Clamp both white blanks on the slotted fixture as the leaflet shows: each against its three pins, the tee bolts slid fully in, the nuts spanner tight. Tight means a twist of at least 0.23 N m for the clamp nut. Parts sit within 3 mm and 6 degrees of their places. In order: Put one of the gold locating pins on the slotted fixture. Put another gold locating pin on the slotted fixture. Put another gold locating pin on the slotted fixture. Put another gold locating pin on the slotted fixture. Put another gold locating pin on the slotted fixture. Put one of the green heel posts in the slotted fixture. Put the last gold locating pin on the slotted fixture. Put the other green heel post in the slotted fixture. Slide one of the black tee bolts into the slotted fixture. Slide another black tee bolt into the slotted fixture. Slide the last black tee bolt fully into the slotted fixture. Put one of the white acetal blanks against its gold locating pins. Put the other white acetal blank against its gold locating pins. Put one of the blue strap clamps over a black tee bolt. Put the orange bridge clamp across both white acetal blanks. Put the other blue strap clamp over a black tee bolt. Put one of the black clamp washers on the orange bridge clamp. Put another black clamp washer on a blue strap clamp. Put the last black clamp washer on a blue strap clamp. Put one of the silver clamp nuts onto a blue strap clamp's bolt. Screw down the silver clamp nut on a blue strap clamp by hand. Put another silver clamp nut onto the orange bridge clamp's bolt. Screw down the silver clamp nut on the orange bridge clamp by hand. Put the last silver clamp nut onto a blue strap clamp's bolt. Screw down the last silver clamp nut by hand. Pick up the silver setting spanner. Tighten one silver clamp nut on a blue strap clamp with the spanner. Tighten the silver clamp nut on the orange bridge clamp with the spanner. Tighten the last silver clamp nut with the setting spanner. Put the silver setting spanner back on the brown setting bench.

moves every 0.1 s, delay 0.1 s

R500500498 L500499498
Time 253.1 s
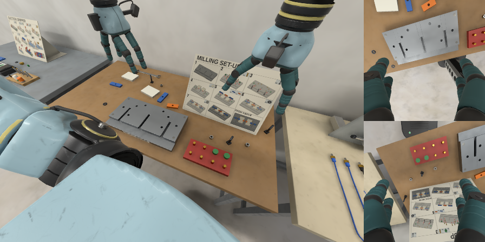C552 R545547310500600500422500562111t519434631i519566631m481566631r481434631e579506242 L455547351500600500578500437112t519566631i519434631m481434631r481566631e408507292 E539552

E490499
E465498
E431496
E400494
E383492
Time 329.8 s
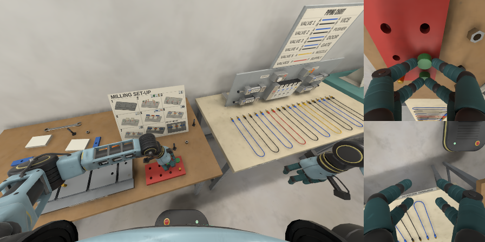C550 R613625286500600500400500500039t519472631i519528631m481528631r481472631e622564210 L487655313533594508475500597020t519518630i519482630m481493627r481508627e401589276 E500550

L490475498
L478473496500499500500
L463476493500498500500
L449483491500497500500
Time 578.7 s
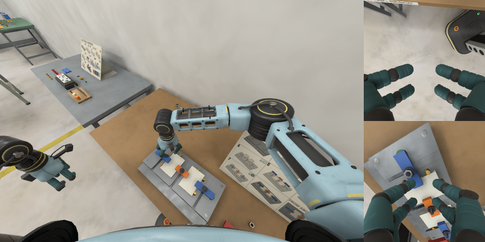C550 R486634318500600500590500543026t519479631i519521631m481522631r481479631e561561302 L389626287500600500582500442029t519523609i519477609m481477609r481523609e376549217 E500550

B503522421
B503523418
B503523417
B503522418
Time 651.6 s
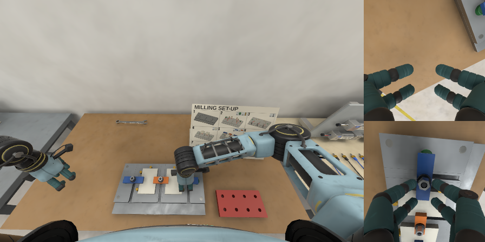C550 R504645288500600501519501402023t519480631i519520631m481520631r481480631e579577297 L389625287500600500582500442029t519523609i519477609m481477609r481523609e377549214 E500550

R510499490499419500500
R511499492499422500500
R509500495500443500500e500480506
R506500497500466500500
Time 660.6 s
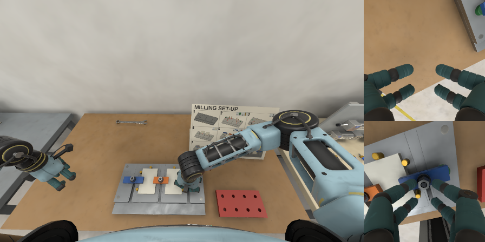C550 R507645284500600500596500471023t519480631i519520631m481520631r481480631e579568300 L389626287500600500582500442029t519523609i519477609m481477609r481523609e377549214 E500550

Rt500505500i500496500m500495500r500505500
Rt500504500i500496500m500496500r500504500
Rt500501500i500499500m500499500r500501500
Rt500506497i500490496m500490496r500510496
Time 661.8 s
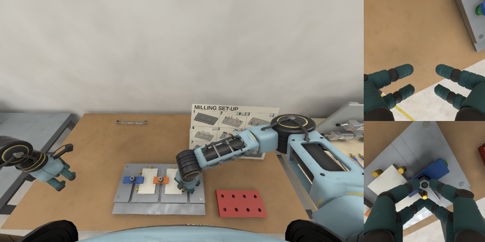C550 R506645285500600500574500433011t519487630i519514630m481505627r481495627e579571299 L389626287500600500582500442029t519523609i519477609m481477609r481523609e377549214 E500550

R496500510500576500500t500514494i500478489m500486493r500514493
R499500511500576500500
R501500511501576500500i500479490m500487493r500513493
R504500511501575500500
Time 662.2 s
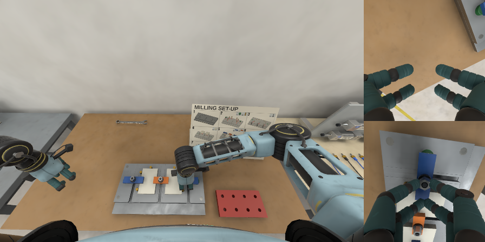C550 R504645288500600499512499401011t519487630i519514630m481505628r481494627e579577296 L389626287500600500582500442029t519523609i519477609m481477609r481523609e377549214 E500550

R506500510500575500500t500513495i500480491m500488494r500512494
R508500509500576500500t500512495r500511494
R510500507500576500500i500481491m500489494e509515488
R511500505500576499500r500511495
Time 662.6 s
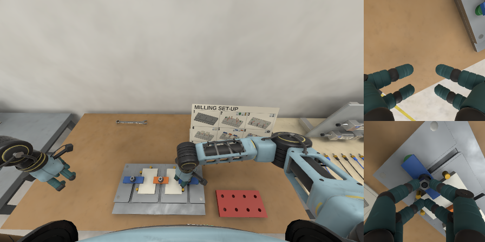C550 R505645292500600499429499430011t519487630i519514630m481505628r481494628e582583293 L389626287500600500582500442029t519523609i519477609m481477609r481523609e377549214 E500550

R512500503500575499500m500489495
R513500501500575500500
R513500499501576500500
R513500496501576500500t500511496i500482492m500490495r500510495
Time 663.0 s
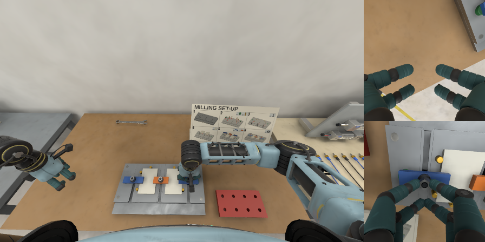C550 R508645293500600499400500493011t519487630i519514630m481506628r481494628e585588288 L389625287500600500582500442029t519523609i519477609m481477609r481523609e377549214 E500550

R512500494500576500500
R511500491500576500500i500483492m500491495r500509495
R509500490500576500500t500511496i500483493r500509496
R507500488500576499500t500510496i500484493m500492496r500508496e501519478
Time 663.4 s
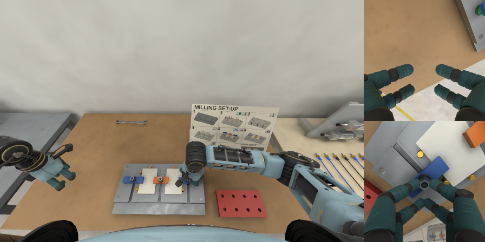C550 R512645292499600500427500568011t519487631i519514630m481506628r481494628e588594282 L389625287500600500582500442029t519523609i519477609m481477609r481523609e377549214 E500550

R505500488500576499500
R502500487500575499500i500485493r500507496
R500500487500575500500m500493496
R497500487501576500500
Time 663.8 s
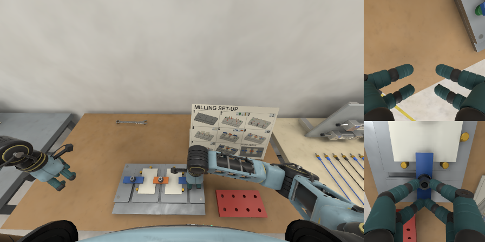C550 R513646288500600499510501600011t519487631i519514630m481506628r481494628e588601274 L389626287500600500582500442029t519523609i519477609m481477609r481523609e377549214 E500550

R496500489501572500500
R496500492500553500500i500484493m500491496r500509496
R498500495500531500500t500511496i500483493
Rt500511495i500482492m500490495r500510495
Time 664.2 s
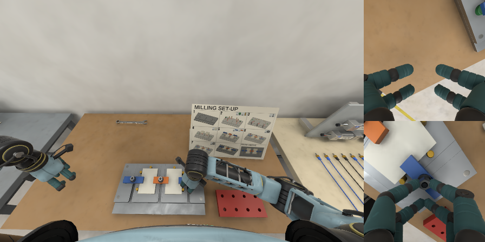C550 R512646286500600500572501569011t519487631i519514630m481506628r481494628e584608266 L389626287500600500582500442029t519523609i519477609m481477609r481523609e377549214 E500550

hold
Ri500483493r500509496
Rr500510495
Rt500509497i500486494m500492496r500508496
Rt500503499i500495498m500497499r500503499
Rt500499500i500501500m500501500r500499500
Rt500497500i500503500m500503500r500497500
Rt500496500i500504500m500505500r500495500
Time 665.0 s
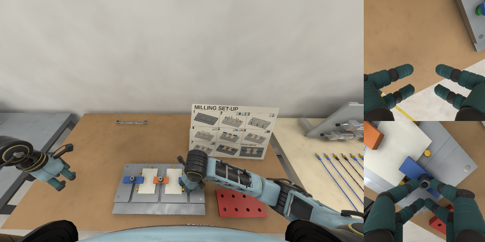C550 R512646285500600500576500564014t519485631i519516631m481507628r481493628e583609264 L389626287500600500582500442029t519523609i519477609m481477609r481523609e377549214 E500550

hold
Rt500498500i500501500
Rm500505501r500495501
R501499500500496500500t500499500i500501500m500507502r500494502
R503499502500477500500t500499500m500507502r500493502e506491513
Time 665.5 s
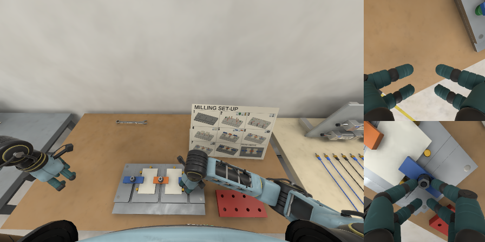C550 R512646285500600500576500564020t519482631i519519630m481512628r481488628e583609264 L389626287500600500582500442029t519523609i519477609m481477609r481523609e377549214 E500550

R505500505500454500500m500505502
R506500508500436500500t500499500m500503501r500496501
R506500510500426500500m500502501
R504499511500423500500
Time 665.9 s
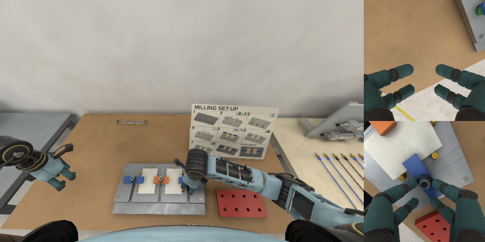C550 R512646287500600500548500588022t519481631i519520631m481518631r481482630e586605269 L389626287500600500582500442029t519523609i519477609m481477609r481523609e377549214 E500550

R502499511500422500500
R498499511500422501500m500501500e503474528
R496500511499422500500
R494500510499422500500
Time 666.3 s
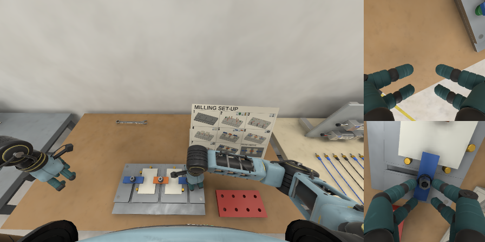C550 R513646290500600501468500595023t519480631i519520631m481519631r481480631e588598277 L389626287500600500582500442029t519523609i519477609m481477609r481523609e377549214 E500550

R492500507499422500500
R490499505500422500500
R489499502500422501500
R489499500500422501500
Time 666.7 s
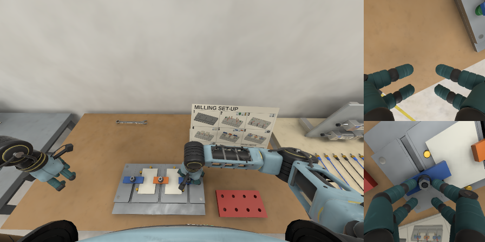C550 R510646293500600500408500539023t519480631i519520631m481520631r481480631e586591285 L389626287500600500582500442029t519523609i519477609m481477609r481523609e377549214 E500550

R489499498500421500500
R490499495500421500500
R491500493500421500500e487480517
R493500490500422500500e489479516
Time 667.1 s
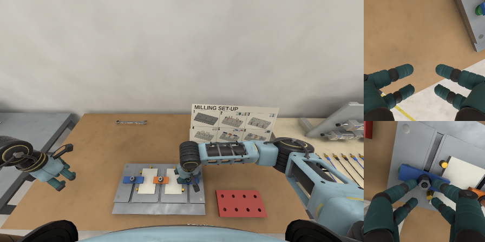C550 R507646293500600500406500467023t519480631i519520631m481520631r481480631e583586291 L389626287500600500582500442029t519523609i519477609m481477609r481523609e377549214 E500550

R494500489500422500500
R496499487500422500500
R498499487500426500500
R500499490500445500500
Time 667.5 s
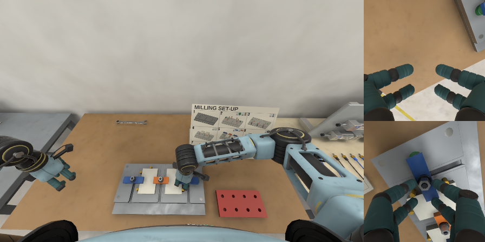C550 R504646290500600500472500404023t519480631i519520631m481520631r481480631e580579295 L389626287500600500582500442029t519523609i519477609m481477609r481523609e377549214 E500550

hold
hold
hold
R501500499500499500500
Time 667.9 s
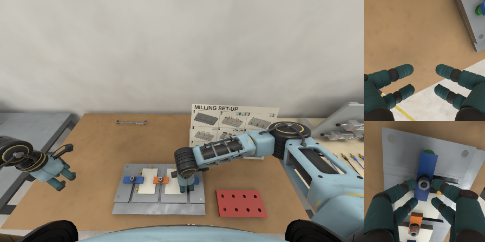C550 R504646288500600500518500402023t519480631i519520631m481520631r481480631e579576297 L389626287500600500582500442029t519523609i519477609m481477609r481523609e377549214 E500550

hold
hold
Rt500504500i500496500m500495500r500504500
hold
Rm500495500r500504500
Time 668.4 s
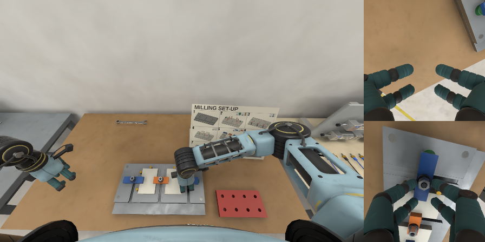C550 R504646288500600500520500402020t519482631i519518631m481518631r481482631e579576297 L389626287500600500582500442029t519523609i519477609m481477609r481523609e377549214 E500550

Rt500504500i500496500m500496500r500504500
Rm500497500r500504500
Rt500502499i500497499m500495498r500504499
Rt500507497i500487495m500487494r500512495
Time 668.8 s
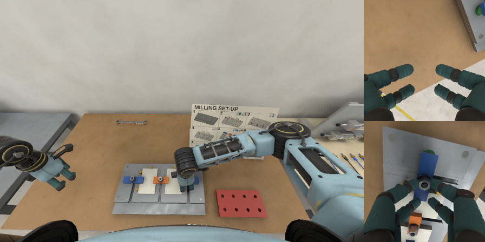C550 R504646288500600500520500402014t519485631i519516631m481513631r481486631e579576297 L389626287500600500582500442029t519523609i519477609m481477609r481523609e377549214 E500550

Rt500513494i500478489m500479489r500520490
R501499499500497500500t500515493i500477488m500480489r500519489
R502499497500483500500t500516493i500477488r500516491
R503499495500470500500i500477489
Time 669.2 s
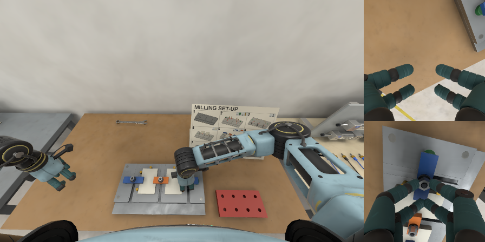C550 R504646288500600500521500402011t519486630i519514630m481505627r481494627e579576297 L389626287500600500582500442029t519523609i519477609m481477609r481523609e377549214 E500550

R503498495500471500500r500515492
R502497498500485500500
R500497503500516500500
R499497507500545500500
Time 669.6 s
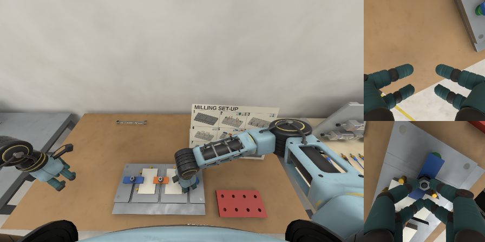C550 R504646287500600500545500411011t519487630i519514630m481505627r481494627e578574298 L389626287500600500582500442029t519523609i519477609m481477609r481523609e377549214 E500550

R500497510500566500500
R501498511500576500500
R504498511500579500500
R506498511500580499500t500514494i500475487m500485492
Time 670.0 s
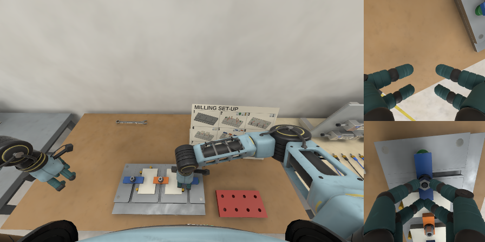C550 R504645289500600499491499400011t519487630i519514631m481505627r481494627e580578296 L389626287500600500582500442029t519523609i519477609m481477609r481523609e377549214 E500550

R509498509500581499500
R511498507500581499500
R512498505500581499500e511515486
R513498503500581499500
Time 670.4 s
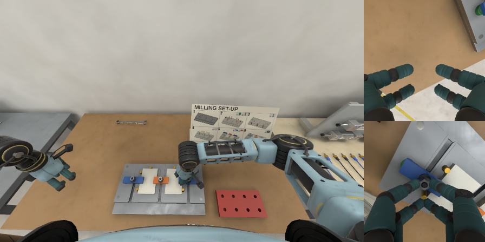C550 R506646293500600499412499452011t519487630i519514630m481505627r481494628e583584291 L389626287500600500582500442029t519523609i519477609m481477609r481523609e377549214 E500550

R514498500500581499500i500477488
R514498497500581500500
R513497494500581500500
R512497492500581500500t500514494i500477489m500486493r500514493
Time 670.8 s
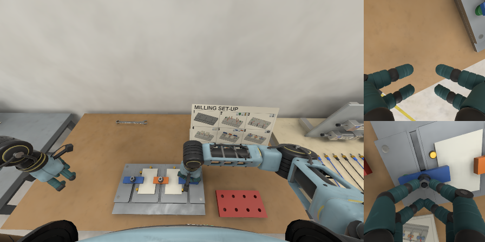C550 R510646293500600500407500536011t519486630i519514630m481505627r481494628e586590286 L389626287500600500582500442029t519523609i519477609m481477609r481523609e377549214 E500550

R510497490500581499500
R508498488500581499500e502521478
R505498487500581500500t500514494i500479489m500487493r500514493
R503498486500581500500t500513495i500479490r500513494
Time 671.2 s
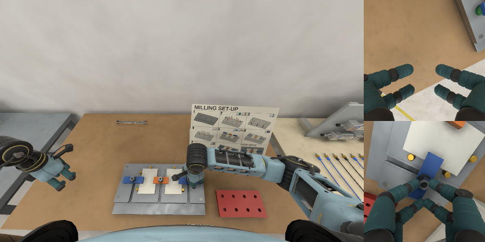C550 R513646291500600500457500590011t519486630i519514631m481504628r481493628e588597279 L389626287500600500582500442029t519523609i519477609m481477609r481523609e377549214 E500550

R500499486500581500500t500512495i500480490m500488494r500512494
R498500487500577500500i500481490m500489494
R497500490500557500500t500512495i500482491r500511494
R499499494501534500500m500490495r500510495
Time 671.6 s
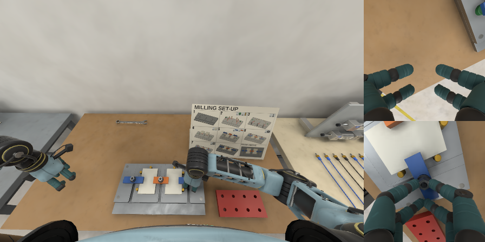C550 R513646287500600499549500587011t519486631i519513631m481505628r481493628e586604270 L389626287500600500582500442029t519523609i519477609m481477609r481523609e377549214 E500550

Rt500511495
R501499498
hold
hold
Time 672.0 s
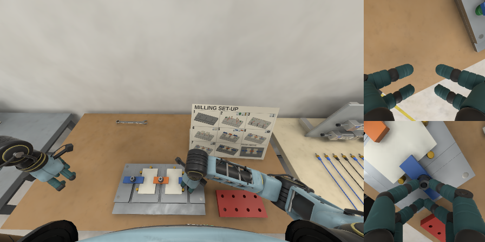C550 R512646286500600500566500575011t518486630i519513630m481505628r481493628e585607267 L389626287500600500582500442029t519523609i519477609m481477609r481523609e377549214 E500550

Rt500513495i500481491m500488494r500512494e502496505
Re507486518
Re511473532
Re512463542
Re511456545
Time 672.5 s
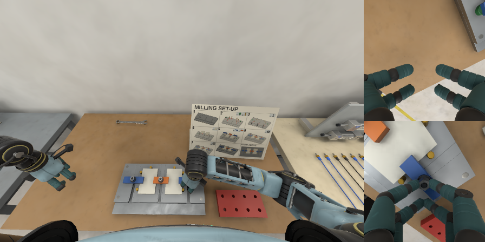C550 R512646286500600501566499576011t518486630i519514631m481504628r481493628e586604271 L389626287500600500582500442029t519523609i519477609m481477609r481523609e377549214 E500550

Re507451545
Re503448543
Rt501511495i499481491m500489494r500511494e498445541
Re494442538
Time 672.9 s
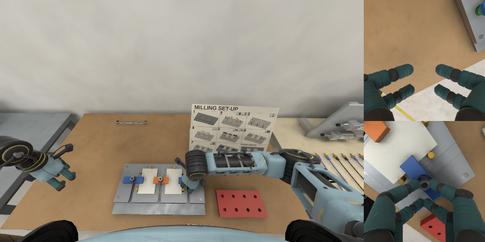C550 R512646286500600501565499576011t518486630i519514631m481504628r481493628e588590285 L389626287500600500582500442029t519523609i519477609m481477609r481523609e377549214 E500550

Re489440535
Ri499480490e484438531
Re478438527
Rt500512496i499479490m500488494r500513494e480447520
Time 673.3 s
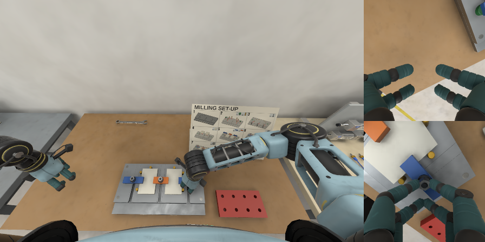C550 R512646286500600501565499576011t518486630i519514631m481505628r481493628e585572296 L389625286500600500582500442029t519523609i519477609m481477609r481523609e377549213 E500550

Rt500512495i499479489m500488493r500513493
Ri499479489
Ri499479490
Rt501512495i498480490m500489494r500512494
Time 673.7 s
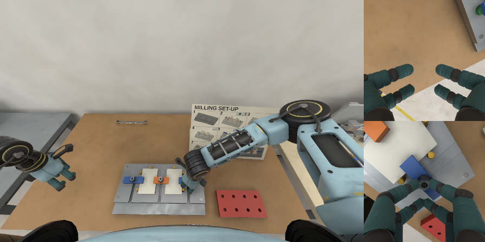C550 R512646286500600501565499576011t518486630i519514630m481504628r481493628e581560301 L389626286500600500582500442029t519523609i519477609m481477609r481523609e377549214 E500550

Ri498480490
Ri498480490
Rt500509497i499485494m500491496r500509496
Rt500503499i500495498m500497499r500503499
R502497498t500499500i500501500m500501500r500499500
R502491498t500497500i500503500m500503500r500497500
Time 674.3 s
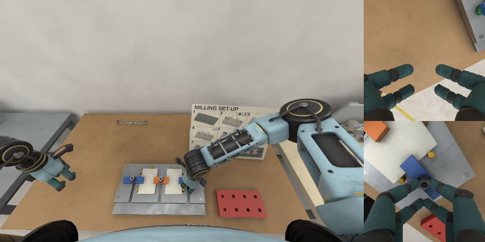C550 R512646286500600500565500576012t518485631i519514631m481505628r481493629e580559301 L389626286500600500582500442029t519523609i519477609m481477609r481523609e377549214 E500550

R501484498t500495500i500505500m500505500r500495500
R501476499t500493500i500506500m500511501r500491501
R500472499t500496500m500512502r500490502
R501473499i500502500m500510502r500492502e504483500
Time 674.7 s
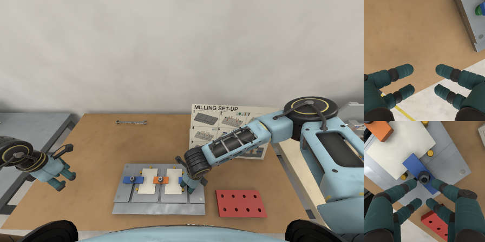C550 R512642286500600500566500576022t519480631i519519631m481510629r481488629e581557301 L389626287500600500582500442029t519523609i519477609m481477609r481523609e377549214 E500550

R501479499i500501500r500494501
R501487499m500504501
hold
R501497499
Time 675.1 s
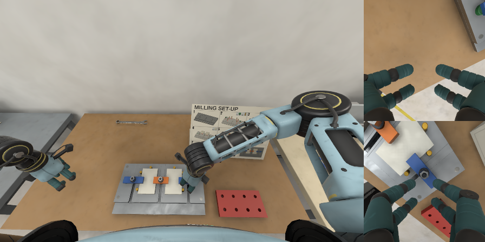C550 R512635286500600500565500576026t519478631i519521631m481520631r481479631e582553301 L389626287500600500582500442029t519523609i519477609m481477609r481523609e377549214 E500550

hold
hold
hold
B501502503
B505509511
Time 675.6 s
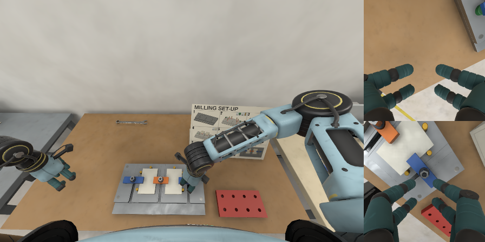C550 R512634286500600500565500576026t519478631i519522631m481521631r481479631e582553301 L389626287500600500582500442029t519523609i519477609m481477609r481523609e377549214 E500550

B511519524
B518530538
B523539550
B526547560
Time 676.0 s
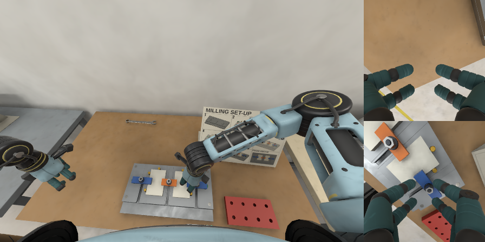C549 R511634286499600501565500576026t519478631i519522631m481521631r481479631e580553302 L388625287499600500582501442029t519523609i519477609m481477609r481523609e375549215 E500550

B529553568
R499499498500500500500 B531558574
R500499497 B533561578
B533562578
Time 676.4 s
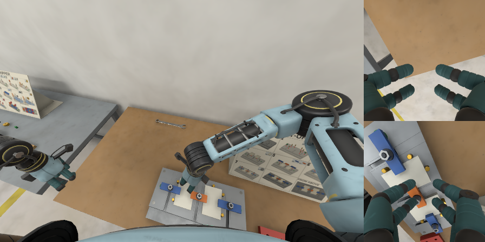C550 R512634285500600500565500576026t519478631i519522631m481521631r481479631e587553296 L389626286499600500582501442029t519523609i519477609m481477609r481523609e379549215 E500550

B532560576
B530557572
B528551566
B525544557
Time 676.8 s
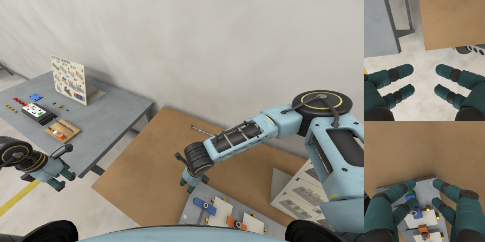C550 R513634285500600500565500576026t519478631i519522631m481521631r481479631e583552300 L389626286500600500582500442029t519523609i519477609m481477609r481523609e378549212 E500550

B520536546
B515526534
B509516521
hold
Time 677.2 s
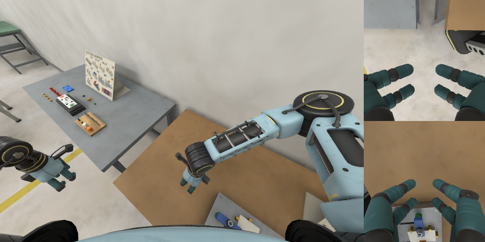C550 R513634285500600500566500576026t519478631i519522631m481521631r481479631e585552300 L390626286500600500582500442029t519523609i519477609m481477609r481523609e379549213 E500550

hold
hold
hold
hold
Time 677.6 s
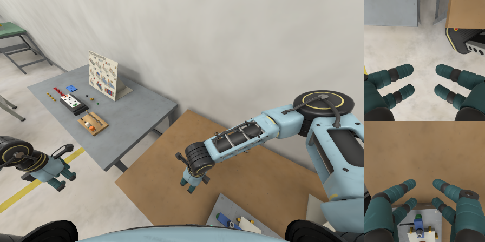C549 R512634286500600500565500576026t519478631i519522631m481521631r481479631e582553301 L389625287499600500582501442029t519523609i519477609m481477609r481523609e376549214 E500550

hold
hold
hold
hold
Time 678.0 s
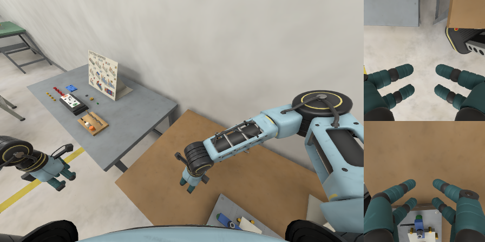C550 R512634285500600500565500576026t519478631i519522631m481521631r481479631e583553301 L389626287500600500582500442029t519523609i519477609m481477609r481523609e377549214 E500550

hold
hold
hold
Rt500499501i500501501m500501501r500499501
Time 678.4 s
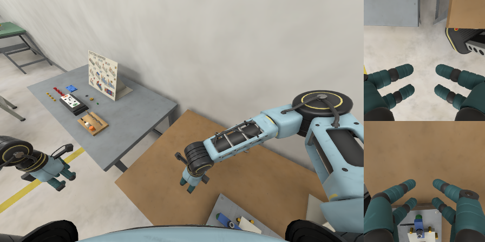C550 R512634286500600500565500576026t519478631i519522631m481521631r481479631e582553301 L389626287500600500582500442029t519523609i519477609m481477609r481523609e377549214 E500550

Rt500491503i500509503m500509503r500491503
Rt500476504i500524504m500524504r500476504
Rt500467501i500536501m500537501r500463501
Rt500468498i500536498m500536498r500464498
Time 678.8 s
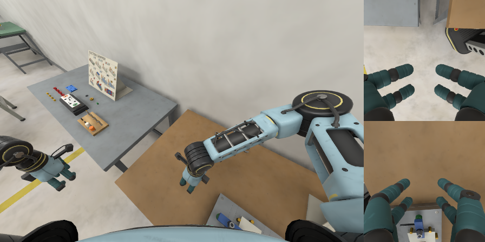C550 R512634286500600500565500576045t519468634i519530634m481530634r481470634e583553301 L389626287500600500582500442029t519523609i519477609m481477609r481523609e377549214 E500550

Rt500478496i500524496m500525496
Rt500488497r500488497
Ri500505498
hold
